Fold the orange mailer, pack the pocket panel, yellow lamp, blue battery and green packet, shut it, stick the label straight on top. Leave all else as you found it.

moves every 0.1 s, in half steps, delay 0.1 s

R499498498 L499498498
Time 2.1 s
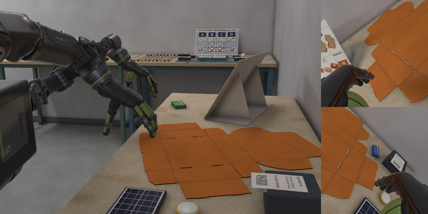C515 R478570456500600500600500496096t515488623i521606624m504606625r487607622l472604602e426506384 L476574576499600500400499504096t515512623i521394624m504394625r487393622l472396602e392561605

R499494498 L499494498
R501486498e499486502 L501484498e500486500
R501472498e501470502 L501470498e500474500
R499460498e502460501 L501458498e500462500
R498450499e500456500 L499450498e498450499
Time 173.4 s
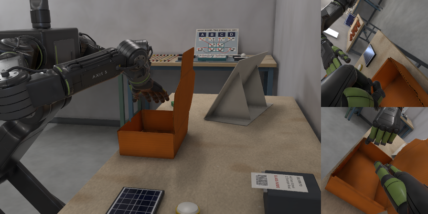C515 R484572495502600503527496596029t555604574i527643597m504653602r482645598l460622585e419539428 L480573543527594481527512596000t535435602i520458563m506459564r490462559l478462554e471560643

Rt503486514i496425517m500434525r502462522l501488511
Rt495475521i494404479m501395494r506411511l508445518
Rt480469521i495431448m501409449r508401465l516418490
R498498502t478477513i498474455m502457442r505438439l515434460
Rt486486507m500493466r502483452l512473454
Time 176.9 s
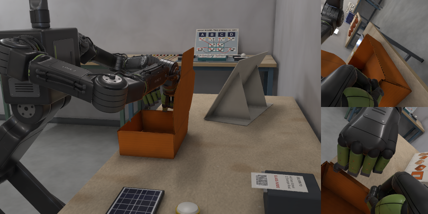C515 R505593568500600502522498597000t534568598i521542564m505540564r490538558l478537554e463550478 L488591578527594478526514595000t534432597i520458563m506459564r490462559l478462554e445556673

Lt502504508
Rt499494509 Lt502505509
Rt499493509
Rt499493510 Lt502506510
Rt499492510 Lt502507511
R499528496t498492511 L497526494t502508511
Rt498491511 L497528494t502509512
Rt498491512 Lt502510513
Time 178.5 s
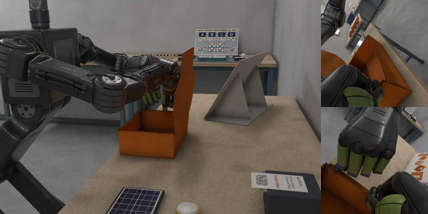C515 R505592568499600502522498597000t534566602i521542564m505540564r490538558l478537554e463550478 L488590578525594478526515595000t534433602i520457563m506459564r490462559l478462554e445556673

R482430452499516496500t499489510e491458445 L506432509502482500500
R468438428501524496500t501505495 L502434514499474506500t499497497
R460454415503528495500t502510490 L504448513497470509500t498492493
R459464411503532495500t502510489 L508462515495470509500t498491492
R461470409504532497500 L511468518495470509500t499494494
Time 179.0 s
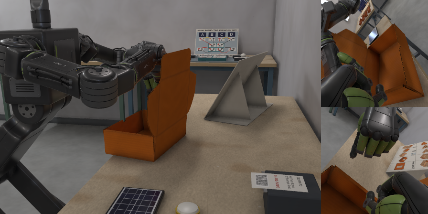C515 R498578552503600503540496592000t534562606i521542564m505540564r490538558l478537554e458543463 L490576582524596483505516599000t535440608i520458563m506459564r490462559l478462554e445550675

R463468411504532497500 L511470518495468509500t499496495
R463468411504532497500 L509470517497468509500t500498498
R461468409503530495500t500501499 L509468517497470509500t500499498
R461470409503530495500e420476430 L509468517496470511500
R461470411506532497500 L509470519496470511500
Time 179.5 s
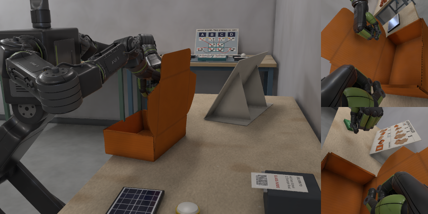C515 R489569527508600505565491575000t535564603i521542564m505540564r490538558l478537554e440540440 L493568587520597486475519595000t535435602i520458563m506459564r490462559l478462554e442544679

R461470411506532497500 L509470519497470509500
R461470411504532497500 L509470519497470509500
R461470411504532497500 L511470518495468509500
R464468413504530497500 L511470518496468511500
R462468413504530497500 L509468519496470511500
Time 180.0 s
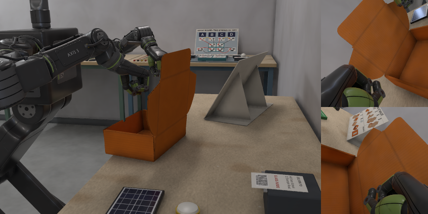C515 R479561503513599507585485551000t535565603i521542564m505540564r490538558l478537554e414533425 L496560592515598487447519582000t535435602i520458563m506459564r490462559l478462554e440540680

R465472423504528497500 L509474517497474509500
R481486457 L504486510499484504500
R496496488500504500500 L500494502
hold
hold
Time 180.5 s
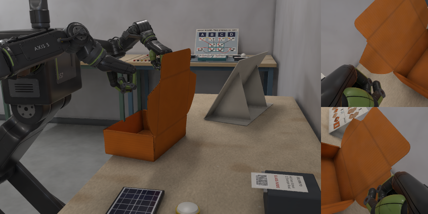C515 R474556490516598507591482537000t535565603i521542564m505540564r490538558l478537554e394528421 L498556595511599487433517573000t535435602i520458563m506459564r490462559l478462554e441538681

hold
hold
R498498498
L498500498
hold
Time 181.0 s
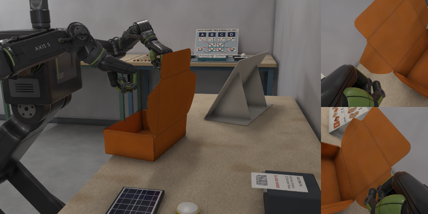C515 R474556490516598507591483537000t535565603i521542564m505540564r490538558l478537554e394529421 L498556595511599487434517573000t535435602i520458563m506459564r490462559l478462554e441538680

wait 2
Lt500502503i500504507m500501502
Lt499517514i500504531m500504514r500502506l500501502
Lt495543523i501482555m499484546r499498535l501505518
Lt485563519i502441554m499456557r496466560l499489545
Lt486558507i501436530m499435542r498440553l494452550
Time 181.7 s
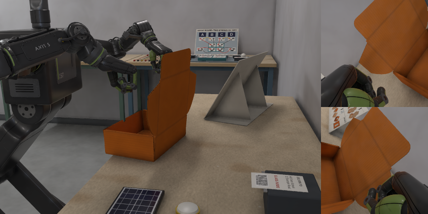C515 R474556490516598507591483537000t535565603i521542564m505540564r490538558l478537554e394528421 L498556595511599487434517573000t535454617i520462596m506462584r490466570l479465560e441538680

Lt486536497i500455502m499449515r498434525l493431527
Lt492516496i499483496l496450503
Lm500490499r500483498l499476493
Lm500496500l500491496
Rt500499502i500497505m500500501
